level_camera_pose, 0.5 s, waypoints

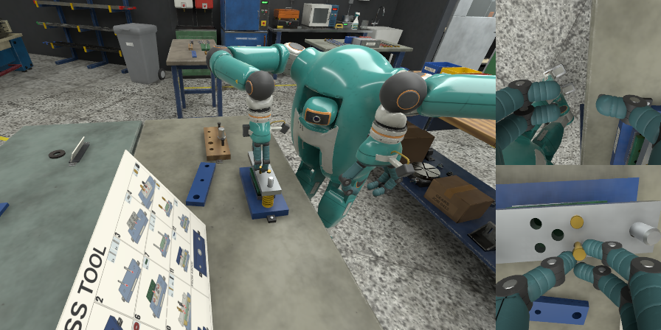R 47 432 618, 4 100 -6, 19 -7 -98, 0, tips 0 -10 145, 12 12 147, -12 2 144. L 277 377 441, 0 100 1, -98 0 -18, 30, tips 0 24 130, 12 -23 131, -12 -23 131. Base. Camera 553, 2 57 82, 100 -3 0
R512608405504600494519493402000t500500500i500500500m500500500 L569594360500600501402500482030t500500500i500500500m500500500 B500500500

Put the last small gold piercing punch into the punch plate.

R512609405504600494519493402000t500505498i500491497m500500499 Lm500499500
